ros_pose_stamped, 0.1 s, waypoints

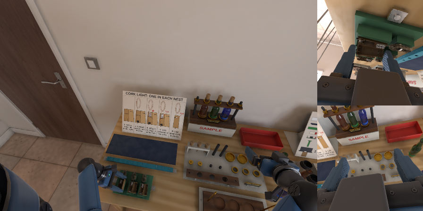R 452 -328 383, 82 0 -57, 0 -100 0, 94. L 332 256 55, 1 -62 -79, 100 5 -3, 57. Base. Camera 108 14 946, 67 12 -73, 18 -98 0
right_pose: {position: {x: 0.4525, y: -0.3278, z: 0.3832}, orientation: {x: -0.887, y: 0.001, z: -0.462, w: 0.000}}
right_gripper: {position: 0.0940}
left_pose: {position: {x: 0.3323, y: 0.2561, z: 0.0546}, orientation: {x: 0.646, y: 0.689, z: -0.237, w: 0.226}}
left_gripper: {position: 0.0574}
base: {forward: 0.0000, left: 0.0000, turn_left: 0.000}

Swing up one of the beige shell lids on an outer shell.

right_pose: {position: {x: 0.4530, y: -0.3275, z: 0.3826}, orientation: {x: -0.888, y: 0.001, z: -0.459, w: -0.002}}
left_pose: {position: {x: 0.3326, y: 0.2557, z: 0.0540}, orientation: {x: 0.647, y: 0.691, z: -0.234, w: 0.223}}
left_gripper: {position: 0.0617}
base: {forward: 0.0004, left: 0.0000, turn_left: 0.000}
